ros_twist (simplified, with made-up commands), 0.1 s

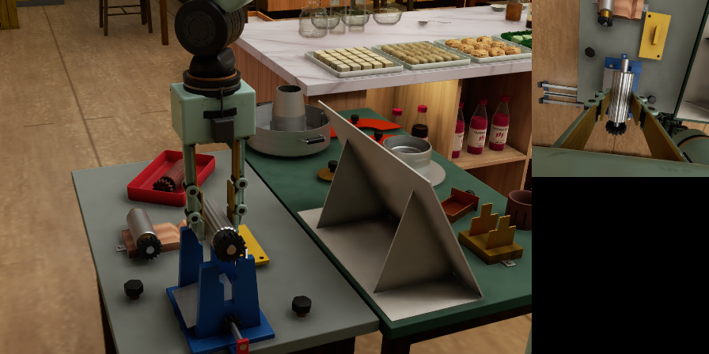R 545 -397 200, 0 0 -100, -100 -1 0, 46. Base. Camera 811 558 756, -31 -85 -43, -94 34 1

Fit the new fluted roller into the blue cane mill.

twist: {linear: {x: 0.001, y: 0.000, z: -0.014}, angular: {x: 0.00, y: 0.00, z: 0.00}}
gripper: {position: 0.033}
cmd_vel: {linear: {x: 0.000, y: 0.000}, angular: {z: 0.00}}
